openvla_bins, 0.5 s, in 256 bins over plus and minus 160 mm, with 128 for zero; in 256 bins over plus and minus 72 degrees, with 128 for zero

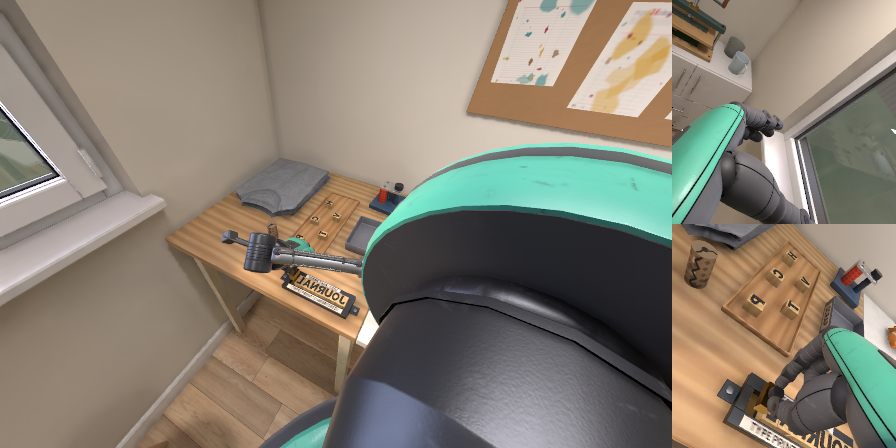R -115 119 654, -3 70 71, 42 -64 65, 2, tips 15 35 124, 16 59 126, 7 45 63, -10 43 56, -22 42 51. L -532 135 -195, -90 -11 42, 36 -72 59, 96, tips 15 12 123, 21 -106 124, 4 -106 125, -13 -107 122, -28 -104 102. Base. Head -52 42. Camera 606, 3 -73 -68

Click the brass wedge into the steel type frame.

128 134 134 128 128 128 0 128 128 128 128 128 128 128 128 128 128 128 128 128 128 128 128 128 128 128 128 128 255 128 128 128 128 128 128 128 128 128 128 128 128 128 128 128 128 128 128 128 128
